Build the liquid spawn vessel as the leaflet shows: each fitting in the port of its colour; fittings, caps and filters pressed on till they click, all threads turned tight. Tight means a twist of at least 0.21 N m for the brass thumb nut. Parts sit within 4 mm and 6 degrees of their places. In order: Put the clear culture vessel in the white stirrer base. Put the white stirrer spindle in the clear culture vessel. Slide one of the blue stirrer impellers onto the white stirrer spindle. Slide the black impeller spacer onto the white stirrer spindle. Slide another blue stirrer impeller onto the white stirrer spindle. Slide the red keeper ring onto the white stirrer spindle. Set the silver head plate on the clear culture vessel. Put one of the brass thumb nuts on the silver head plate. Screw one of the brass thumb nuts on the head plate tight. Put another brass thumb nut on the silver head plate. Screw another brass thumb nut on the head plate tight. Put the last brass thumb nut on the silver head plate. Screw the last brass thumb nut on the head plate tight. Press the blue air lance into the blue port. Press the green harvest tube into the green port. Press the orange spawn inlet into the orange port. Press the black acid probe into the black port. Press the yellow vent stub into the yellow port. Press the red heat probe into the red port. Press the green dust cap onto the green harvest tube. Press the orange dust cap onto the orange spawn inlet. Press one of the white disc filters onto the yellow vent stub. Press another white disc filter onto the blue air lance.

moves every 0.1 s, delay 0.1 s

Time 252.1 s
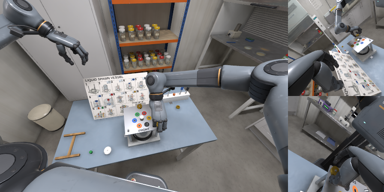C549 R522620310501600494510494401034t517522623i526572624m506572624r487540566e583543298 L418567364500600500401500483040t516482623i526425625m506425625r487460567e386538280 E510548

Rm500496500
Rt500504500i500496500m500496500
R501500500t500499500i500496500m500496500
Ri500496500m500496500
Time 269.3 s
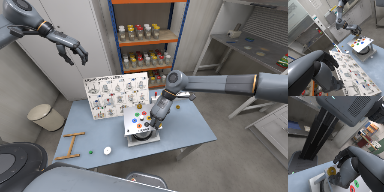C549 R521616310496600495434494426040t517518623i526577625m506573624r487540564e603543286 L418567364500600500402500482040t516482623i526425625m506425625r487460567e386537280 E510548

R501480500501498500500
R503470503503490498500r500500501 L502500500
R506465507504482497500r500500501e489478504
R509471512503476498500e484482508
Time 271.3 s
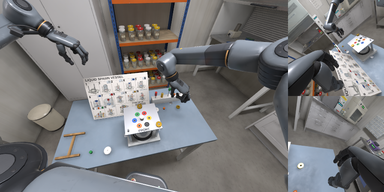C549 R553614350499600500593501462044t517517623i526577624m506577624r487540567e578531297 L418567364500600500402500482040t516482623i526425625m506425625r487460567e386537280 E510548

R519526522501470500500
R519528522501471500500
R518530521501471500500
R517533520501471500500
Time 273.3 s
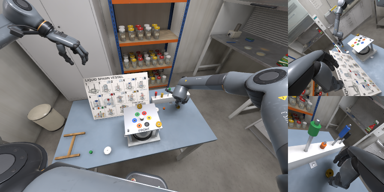C549 R570657370500600500576500565036t517520624i526574624m506573624r487540567e585549297 L418567364500600500402500482040t516482623i526425625m506425625r487460567e386537280 E510548

R500517500t500504500i500496500m500496500
R500516500t500504500i500496500m500496500
R500513499t500504500i500496500m500496500
R500507500t500504500i500496500m500496500
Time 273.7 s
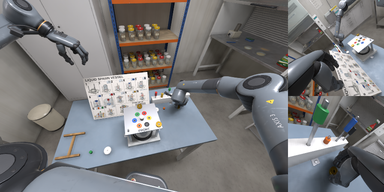C549 R570663370500600500576500565028t517524624i526570624m506569624r487540567e583554298 L418567364500600500402500482040t516482623i526425625m506425625r487460567e386537280 E510548

Rt500499500i500496500m500496500
Ri500496500m500496500
Ri500496500m500501500
Ri500496500
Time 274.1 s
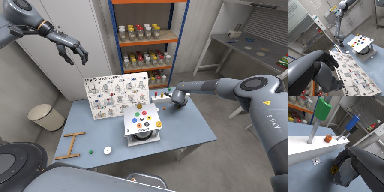C549 R570664370500600500576500565026t517523624i525565624m506566624r487540567e583555298 L418567364500600500402500482040t516482623i526425625m506425625r487460567e386537280 E510548

Ri500498500
Rt501512498i500496499m500494499r500500499
R500498499t502520495i499493498m500490497r500500497
R500490499t501515497i500494498m500493498
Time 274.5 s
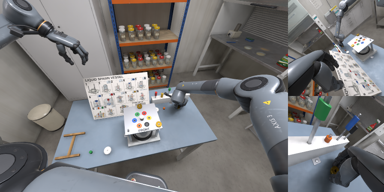C549 R570663370500600500576500565021t517527623i525564625m506565624r487540565e583555298 L418567364500600500402500482040t516482623i526425625m506425625r487460567e386537280 E510548

R498480498t501516496i499491497m500492497r500500497
R490468493t502519495i499490497m500491497r500500497 L500499499
R482459486t503522493i499489496m500489496r500500497
R474455480t503525491i499488496m500488495r500500497
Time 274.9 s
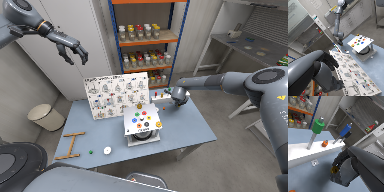C549 R565651367500600500576500565020t516527623i525563624m506565624r487540561e585544297 L418566364500600500402500482040t516482623i526425625m506425625r487460567e386537280 E510548

R468457475t504528490i499486495m500487494r500500497
R464458472t504528489m500486494
R463461471i499486495r500501498
R462463471
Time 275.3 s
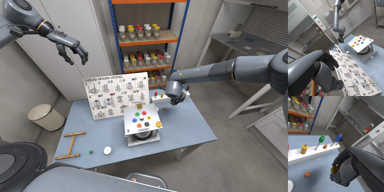C549 R551632355500600501576499565019t517528623i525563624m506565624r487540558e585529294 L418566364500600500402500482040t516482623i526425625m506425625r487460567e386537280 E510548

R460465469
R459466468r500501499
R458468468
R457469468e478480499
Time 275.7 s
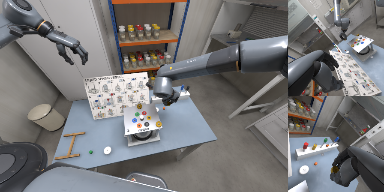C549 R533618342500600501576500565019t517528623i525563624m506565624r487542557e579520293 L418566364500600500402500482040t516482623i526425625m506425625r487460567e386537280 E510548

R457471468
R456472467
R456474466
R456477466
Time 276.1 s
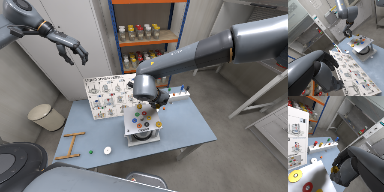C549 R514605327500600501576500565019t517528623i525563624m506565624r487542557e568513292 L418567364500600500402500482040t516482623i526425625m506425625r487460567e386537280 E510548

R455479465m500485493r500501499
R454484465
R453490465
R456501467
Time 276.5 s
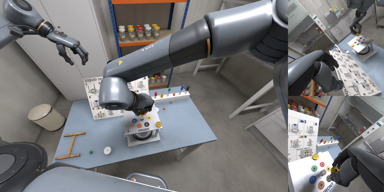C549 R494598312500600500576500565019t517528623i525563624m506565624r486543556e552511292 L418567364500600500402500482040t516482623i526425625m506425625r487460567e386537280 E510548

R462513470
R475521480500500500500e468511499
R489524491e479511500
R497520498
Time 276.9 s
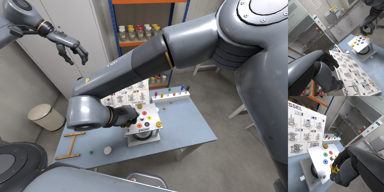C549 R482607302501600500576499565019t517528623i525563624m506565624r486543556e538515292 L418566364500600500402500482040t516482623i526425625m506425625r487460567e386537280 E510548

R501515499
R501509500
R500506500
hold
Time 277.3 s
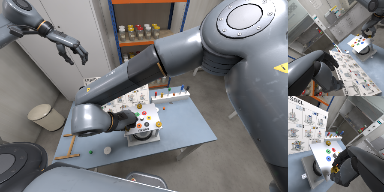C549 R482611302500600500576500565019t517528623i525563624m506565624r486543556e536518293 L418566364500600500402500482040t516482623i526425625m506425625r487460567e386537280 E510548

hold
hold
hold
hold
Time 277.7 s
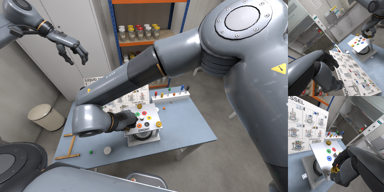C549 R482611302500600500576500565019t517528623i525563624m506565624r486543556e536518293 L418566364500600500402500482040t516482623i526425625m506425625r487460567e386537280 E510548

R500502500500500499500
R499505500500500498500
R499508500500500498500
R499509500500500498500e497512504
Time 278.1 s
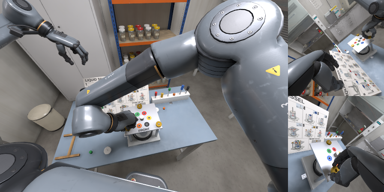C549 R482613302502600500576498565019t517528623i525563624m506565624r486543556e534519293 L418566364500600500402500482040t516482623i526425625m506425625r487460567e386537280 E510548

R499509501
R500509500
R501506499
hold
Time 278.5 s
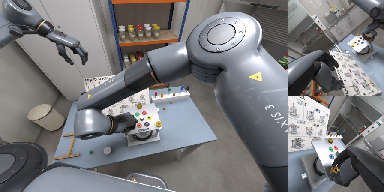C549 R482617303503600500576497565019t517528623i525563624m506565624r486543556e533523294 L418566364500600500402500482040t516482623i526425625m506425625r487460567e386537280 E510548

hold
R500501500
R501503500i499485495m500484493
R501504499500502500500
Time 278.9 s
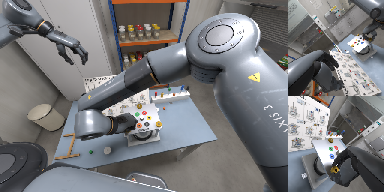C549 R482618303503600500576497565019t517528623i525563624m506565624r486543556e533523294 L418566364500600500402500482040t516482623i526425625m506425625r487460567e386537280 E510548

R500503499500503500500e502509504
R501501499499507500500
R501501499499513500500
R501501499500523500500
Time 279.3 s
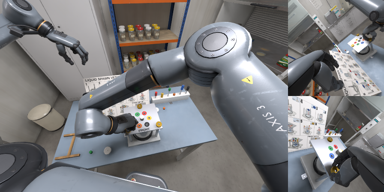C549 R482618303503600499583498556019t517528623i525562624m506565624r486543556e533527295 L418566364500600500402500482040t516482623i526425625m506425625r487460567e386537280 E510548

R502501499500533500500
R502501498500544500500
R502500498500552500500
R502500497500555500500
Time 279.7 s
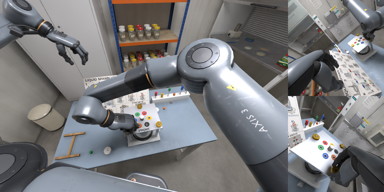C549 R483618303502600498600498496019t517528623i525563624m506565624r486543556e533535297 L418567364500600500402500482040t516482623i526425625m506425625r487460567e386537280 E510548

R502500497500556500500
R501499496499556500500
R501499496499556500500
R500499496499556500500
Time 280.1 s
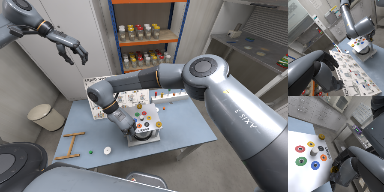C549 R483619302499600497564498423019t518528623i525562624m506564624r486543556e542544301 L418567364500600500402500482040t516482623i526425625m506425625r487460567e386537280 E510548

R499499496500556500500
R499499496500555500500
R498499496499555500500e551501500
R498499496499556500500e550496496 Le500501501
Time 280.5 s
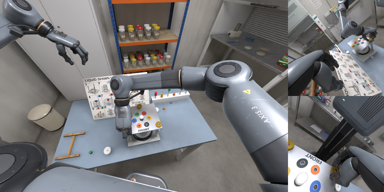C549 R483619301498600499485498401019t518527623i525562624m506564624r486543556e562547302 L418567364500600500402500482040t516482623i526425625m506425625r487460567e385537280 E510548

R497499496500555500500
R497499497500555500500
R497500498500555500500t502530489i499488495m500486493
R497500498500556500500
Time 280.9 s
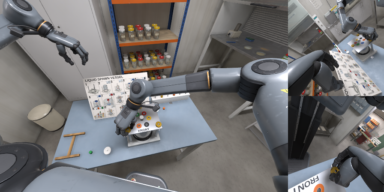C549 R482619301498600501416499445019t517527623i525561624m506563624r486543556e580541298 L418567364500600500402500482040t516482623i526425625m506425625r487460567e385538280 E510548

R497500499500554500500
R497500499500548500500
R497500499500543500500
R498500500501535500500e436431476
